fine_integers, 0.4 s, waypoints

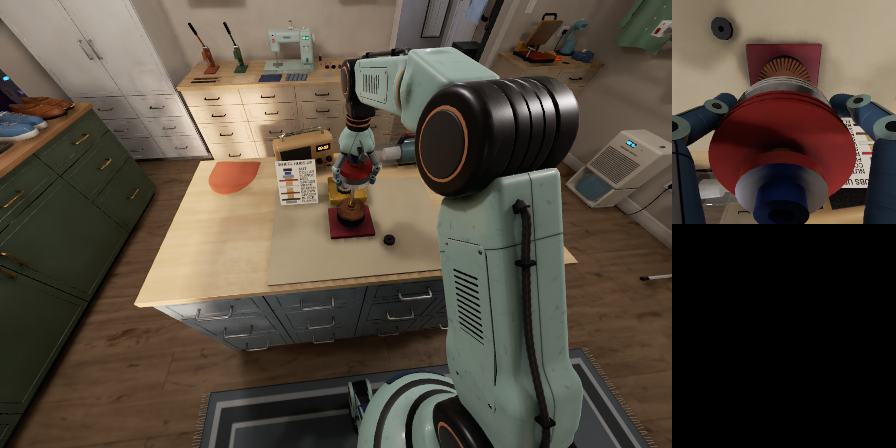R 571 90 240, 0 0 -100, 51 86 0, 95, tips 0 -56 147, 47 27 146, -48 27 146. Base. Head -6 51. Camera 46 202 667, 62 -7 -78, -11 -99 0
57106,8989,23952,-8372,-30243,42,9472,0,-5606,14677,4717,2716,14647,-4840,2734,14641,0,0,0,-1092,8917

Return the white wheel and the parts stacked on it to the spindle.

57114,8997,23282,-8374,-30251,40,7988,0,-4550,14645,3150,1898,14530,-3223,1860,14540,-17,-12,1,-1094,8915
